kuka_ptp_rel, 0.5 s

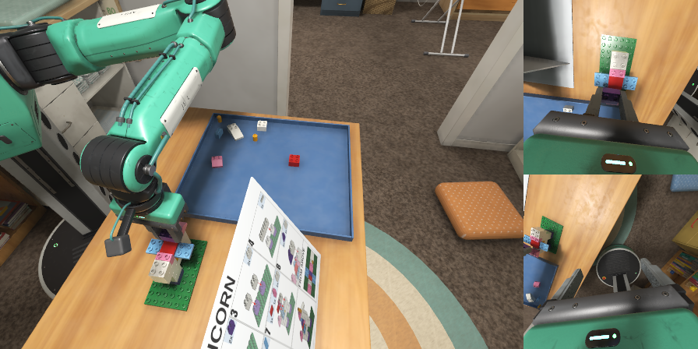R joints 114 16 -88 95 -66 96 -99, 499 10 1101, 0 0 -100, 0 -100 0, 110. L joints 109 59 -111 107 98 -84 4, 549 331 922, 0 1 -100, -66 -75 -1, 31. Torso joints 543. Base. Camera 865 385 1398, -57 29 -77, 49 87 -3

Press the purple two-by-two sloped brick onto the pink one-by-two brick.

R: PTP_REL {A1 0.02, A2 0.00, A3 0.01, A4 0.06, A5 0.01, A6 -0.01, A7 0.06}
L: PTP_REL {A1 -1.66, A2 -3.89, A3 0.16, A4 -2.29, A5 0.17, A6 1.65, A7 4.55}
L: GRIP(0.1)
